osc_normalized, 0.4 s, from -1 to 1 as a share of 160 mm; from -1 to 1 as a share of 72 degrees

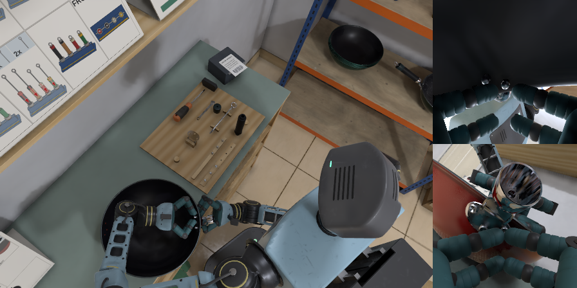R 310 175 66, 44 84 32, 59 -54 60, 0, tips 19 -8 108, 19 7 108, -19 6 110, -19 -7 113. L 289 177 99, -55 -81 -21, 77 -59 26, 12, tips 19 14 109, 19 -14 109, -19 -14 109, -19 14 109. Base. Camera 105 348 1090, 32 -34 -88, -60 -80 9

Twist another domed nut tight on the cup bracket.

[0.000, 0.000, 0.000, 0.000, 0.000, 0.000, 1.00, 0.000, 0.000, 0.000, 0.000, 0.000, 0.000, 0.000, 0.000, 0.000, 0.000, 0.000, 0.000, 0.093, -0.029, -0.028, 0.266, 0.543, 0.284, 0.78, 0.000, 0.000, 0.000, 0.000, 0.000, 0.000, 0.000, 0.000, 0.000, 0.000, 0.000, 0.000, 0.000, 0.000, 0.000]
